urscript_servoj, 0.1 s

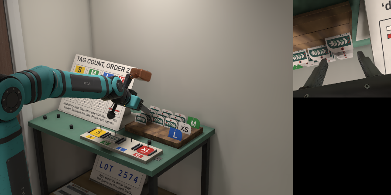R joints -20 -8 119 -21 21 26, 692 202 85, 75 14 -65, -18 98 1, 67. Camera -355 -1072 786, 60 71 -37, 76 -65 -2
servoj([-0.3515, -0.1371, 2.0731, -0.3607, 0.3644, 0.4532])
rq_move(99)

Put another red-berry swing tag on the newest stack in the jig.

servoj([-0.3483, -0.1255, 2.0728, -0.3908, 0.3365, 0.4793])
